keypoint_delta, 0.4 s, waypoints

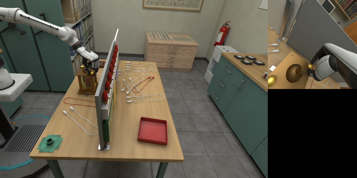R -273 561 995, -2 100 -9, 100 2 1, 12, tips 22 43 177, 22 88 179, 9 63 99, -14 58 89, -30 58 80. Base. Camera 753, 3 57 82, 100 -6 0

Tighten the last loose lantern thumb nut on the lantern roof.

R500499501505501499496501499t484502500i516498499m500500500l500500500 B500500500
